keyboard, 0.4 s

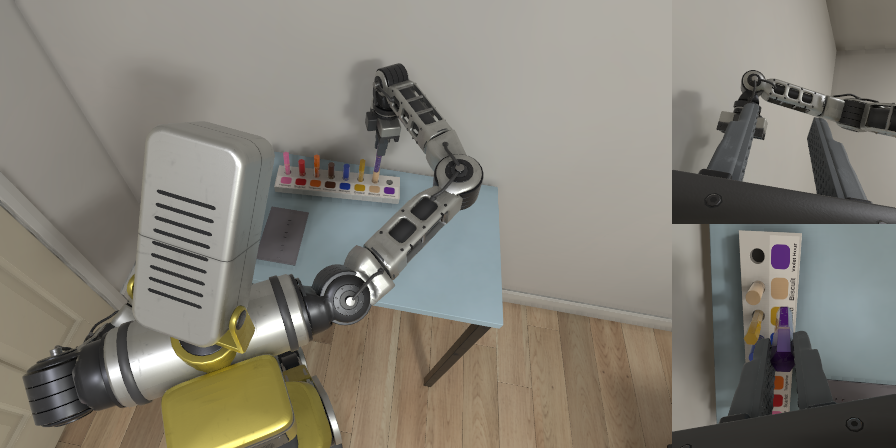R 140 792 758, 0 100 -1, 17 -1 -99, 16. L -184 752 583, 71 -66 26, 33 -1 -94, 40. Base. Camera 999, 3 84 55, 100 -3 0

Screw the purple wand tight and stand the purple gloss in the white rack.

R> d44 f65 w27 e15 x10
